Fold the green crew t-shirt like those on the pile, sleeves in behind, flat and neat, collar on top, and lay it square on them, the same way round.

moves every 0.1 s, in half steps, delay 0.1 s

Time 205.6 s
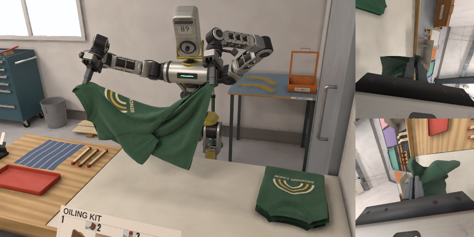C524 R390608593471576442514564576003e391602686 L532601551491576436460438432006e597579623

hold
hold
hold
hold
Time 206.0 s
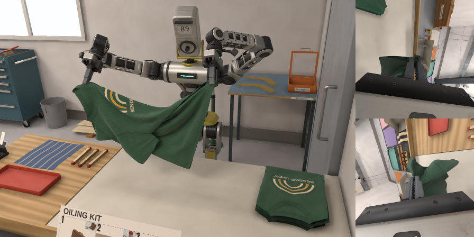C524 R390608593471576442514564576003e391602686 L532601551491576436460438432006e597579623

hold
hold
hold
hold
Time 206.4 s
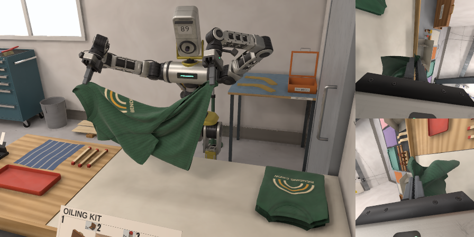C524 R390608593471576442514564576003e391602686 L532601551491576436460438432006e597579623

hold
hold
hold
hold
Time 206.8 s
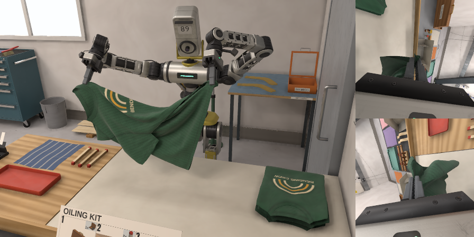C524 R390608593471576442514564576003e391602686 L532601551491576436460438432006e597579623

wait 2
R504500508 L504500508
R510502516503500499500 L510502516502500501500
R518504529505500497500 L519502527504500499500
R525508540508502496500 L525504540504500499500
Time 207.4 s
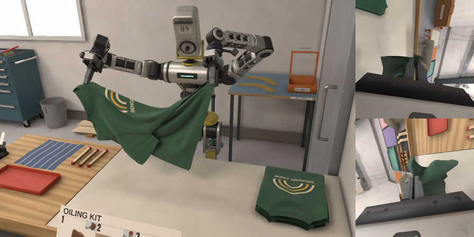C524 R391609595471576442514563576003e391602687 L533601553491576436460438432006e598579623

R533510553510502495500 L532504550506498500500
R540512565513502494500 L537506560508498501500
R547514576513502492500 L544508571511500499500
R551516584515502492500 L550510579511500499500
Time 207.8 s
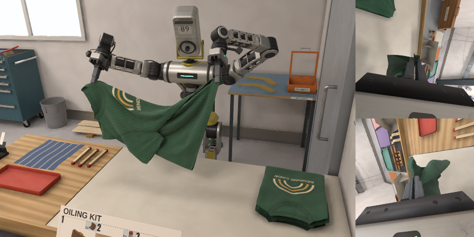C524 R398611605473581448517557580003e389603692 L539602563491579439461441429006e605581627

R552518586517502493500 L551510584513498500500
R554516587518502491500 L551510584513498500500
R553516589518502491500e497500530 L551510582513498500500
R553516589518502491500e498498531 L553510582513498498500e541538524
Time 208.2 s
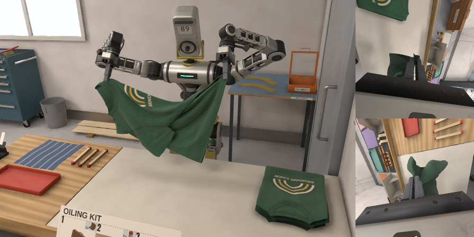C524 R409614623477587457521548585003e388604698 L550604580492584446461447424006e617587634

R554516587516502490500 L553510584513498498500e536544514
R553516584516502490500 L551510582513498500500
R548516579515502492500 L546508574511498499500
R542514570514502494500 L542506566511500499500e521534513
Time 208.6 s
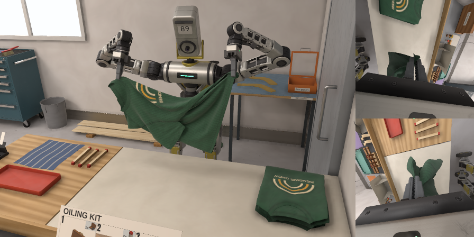C524 R420618642481593467525537590003e388604704 L561607598492588453462454420006e625596638

R536510558513502494500 L535506555509500499500
R530508545510502495500 L526506542509498499500
R521504534508500496500e502494513 L517504531e510506516
R512504521505500497500 L512502521504500499500e508500520
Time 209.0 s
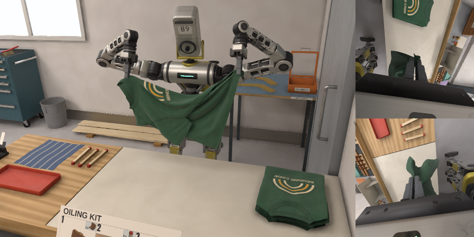C524 R428620655484596475527528592003e388604707 L569608610493590458463459417006e629602641

R505502510 L507500511
R501500503
hold
hold
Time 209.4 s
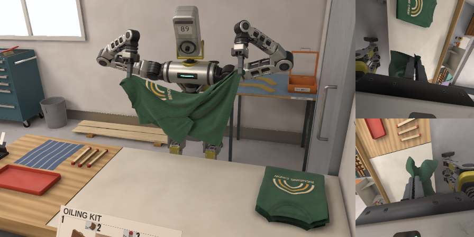C524 R430621658485596477528526592003e388604708 L570608613493591460462460416006e630602644

hold
hold
hold
hold
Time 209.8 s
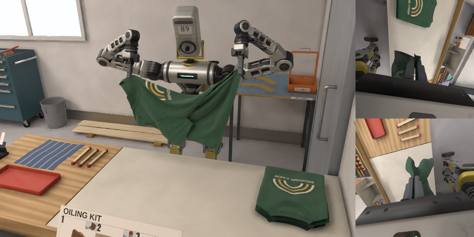C524 R430621658485596477528526592003e388604708 L570608613493591460462460416006e630602644

hold
R501506498 L499504497
R500512494501500498500 L499510491
R497520489501502498500 L497518484
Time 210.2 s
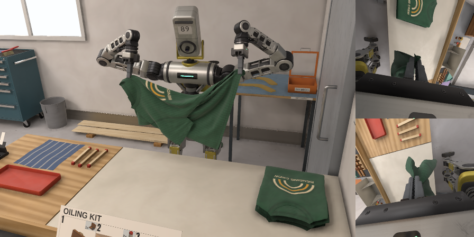C524 R430621657485596477528526592003e388604708 L570609613493591460462460416006e630602644

R496526486503502499500 L495522482498502499500e499518485
R495534482503502499500 L495528477
R495540477503502499500 L495536471498502499500
R495548475501504496500 L493542464498502499500
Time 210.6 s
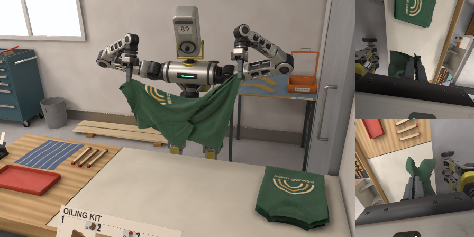C524 R429627654486597479529524593003e387606708 L569613609493591459462460417006e630606642

R495552471501504496500 L492546460498502499500
R493556468503504497500 L491552457498504499500
R494560467503504497500 L489556455498504499500
R494560467503504497500 L489556455498504499500
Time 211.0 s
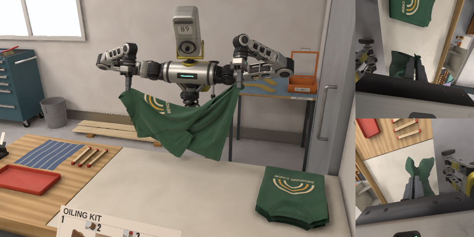C524 R428638648488597481532522592003e386610706 L568623600493591458460459418006e631610641

R494558467503504497500e498508487 L489554455
R494558467e500504485 L490556453496502499500
R494556467503502497500 L491556451496504499500
R494556467503504497500 L490558453496504501500
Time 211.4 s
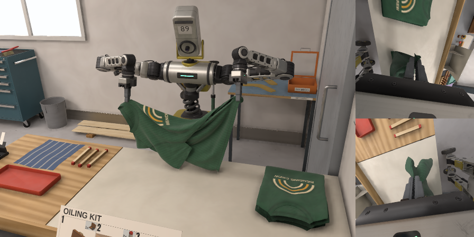C524 R426651641489598484535519592003e386612703 L565636590493590457458458420006e631613639

R494554467501504496500 L491558451495502503500
R494554467501504496500 L491560451496502501500
R494554467503504497500 L491558449496502501500
R494554467503504497500 L491558449493502502500
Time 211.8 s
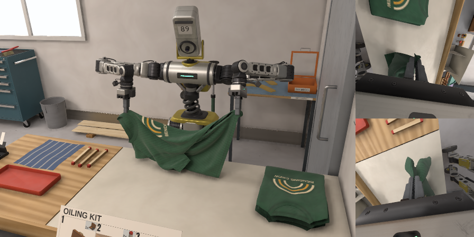C524 R425663634491599486538516591003e386614698 L563649580492589455456456422006e630616637

R496552467 L491560449
R496550467501504498500 L489560448496502501500
R496552467501504496500 L490562446494502500500e485492476
R495552465501504496500 L490562446493502502500
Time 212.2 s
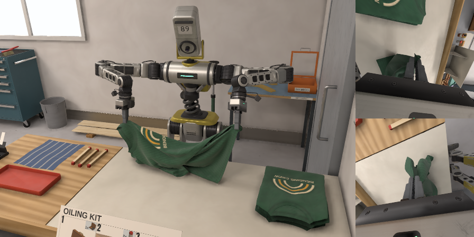C524 R424674627493599489540513591003e386617692 L561662569491587452455453424006e628616633

R496550467503504497500 L492560447495502503500
R496550465503504497500e507508465 L492562447496502501500
R496550465501504496500e509510467 L491560444496502501500
R495550465501504496500e512512464 L490560446495502503500
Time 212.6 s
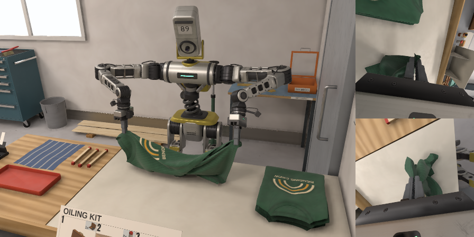C524 R423686619495599491543510590003e388619684 L560675557489586449454451426006e623615626

R495550465 L490560446493502502500
R495550463501504496500 L490558446493502502500e469526465
R496550461503504497500 L490558446495502503500
R496550461503504499500 L490556446495502503500
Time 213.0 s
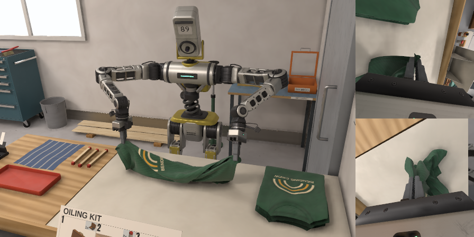C524 R422697611497600493546508588003e390623676 L557689546488583446453447429006e617619619

R496550459503504499500 L491556444492502504500
R495550458503504499500 L491556444492502504500
R495548456503504499500 L490554446492502504500
R495548456503502499500 L488554446492500504500
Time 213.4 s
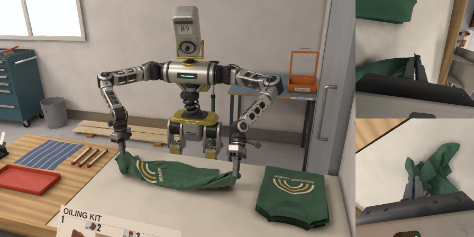C524 R421708602499600495549505587003e395628667 L556701534485581443453444432006e609625612

R495548456503502499500 L490554446492500504500e450530471
R495546456503504499500 L490550446492502504500
R495544458503504499500 L491546449494502504500
R495538463 L493542456494500504500
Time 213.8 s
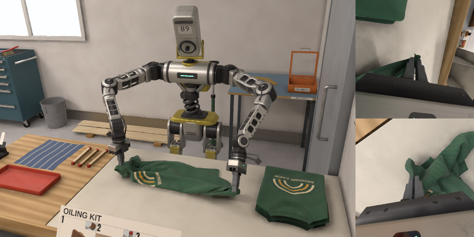C524 R420718593500600498551502586003e402635658 L553713523482578440453439436006e599632606

R496532467500502500500 L493536462495500503500
R498526472500502500500 L493528468495500503500
R499524477502502501500 L496522473495500503500
R499516483 L498518480
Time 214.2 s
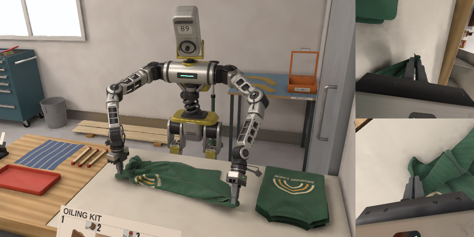C524 R419725586500600499552501585003e410641651 L552721515480575437455436438006e590639603

R499512489500502500500 L499512485
L499506491e493516502
hold
hold
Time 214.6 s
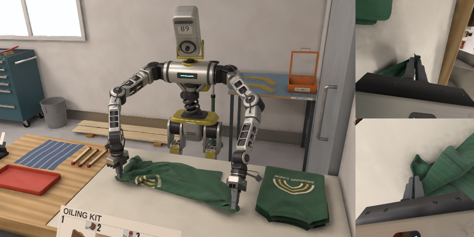C524 R419728583500600500553500585003e414643649 L551724512479574436455435439006e586643602

hold
hold
hold
R500500500500500500519 L500500500498500499516
hold
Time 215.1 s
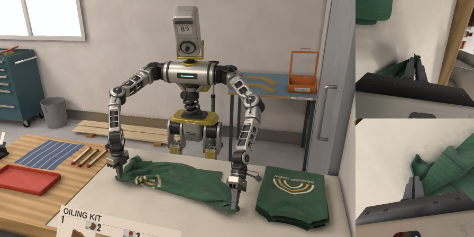C524 R419728583500600500553500585003e413643649 L552724512480574436455435439006e586644603

L500500500500500500500
hold
R500500500500500500518 L500500500500500500518
R500496500 L499496502
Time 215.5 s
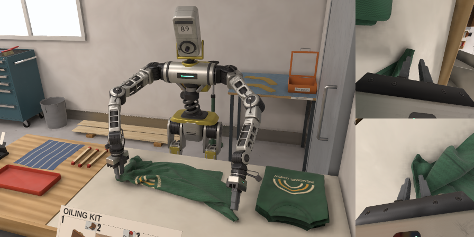C524 R419728583500600500553500585022e413643649 L552724512480574436455435439022e586644603

R500488500 L501488504
R498482499 L502482507502500501500
R497480501 L503480511504500499500
R496474505502498501500 L503470516506498500500
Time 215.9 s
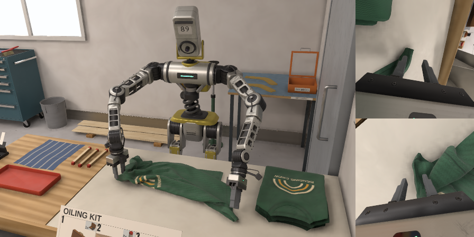C524 R419726583500600499553501585040e413642649 L552722513480574436455435439040e588642603

R493464510502496501503 L503458522511496499503
R492454512500494500500 L503446530513496500500
R493450517501494498500 L502442539515496500500
R494454519501494498500 L504452545515496499500
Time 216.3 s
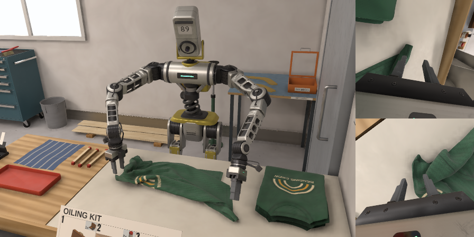C524 R418719585500600500551500586043e409637652 L552714517481578441456440433043e594634604

R494464519500494500500 L502466551515496499500
R496478520502494501500 L501484555518496497500e524470512
R498488520500494500504 L501496557520494496500
R501494523500494500500 L499502561523494495500
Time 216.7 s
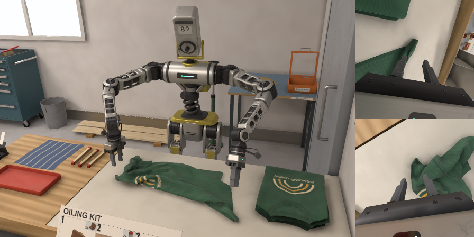C524 R416711589500600500547500588043e404633656 L553706528484585450458448426043e602627607

R500496527500494500500 L498504566523494495503
R500494527500492500500 L494504570520494496500
R499496529500492500500 L493506575520494496500
R501496530502494501500 L491506579523494495500
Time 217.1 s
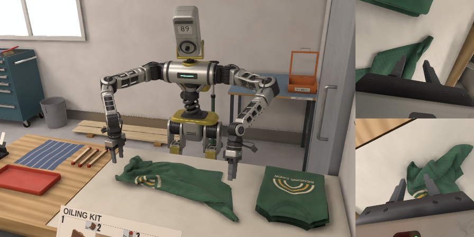C524 R416709594500600500542500591047e400631661 L552706542489592463460462417046e604624608

R502498532502494501503 L490504583523492495500
R504498535501494498500 L487506586521492494500e505490504
R505498537501494498500 L484508589521494494500e502490501
R507498538500494500500 L482508595522494497500e498492499
